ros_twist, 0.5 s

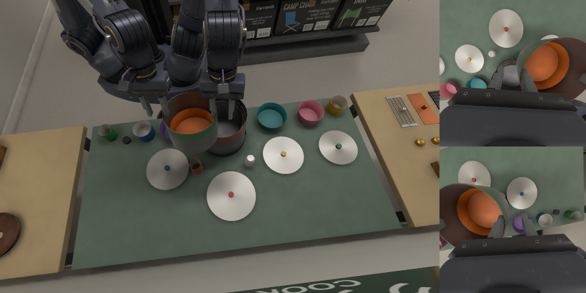R 378 161 328, 26 3 -96, 5 -100 -2, 39. L 372 351 327, 26 -1 -97, 2 -100 2, 38. Base. Camera 691 396 831, -39 -8 -92, -9 99 -4

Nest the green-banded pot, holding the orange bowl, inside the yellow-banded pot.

right_twist: {linear: {x: -0.153, y: 0.130, z: -0.027}, angular: {x: 0.00, y: 0.00, z: 0.00}}
right_gripper: {position: 0.036}
left_twist: {linear: {x: -0.154, y: 0.129, z: -0.024}, angular: {x: 0.00, y: 0.00, z: 0.00}}
left_gripper: {position: 0.035}
cmd_vel: {linear: {x: 0.000, y: 0.000}, angular: {z: 0.000}}
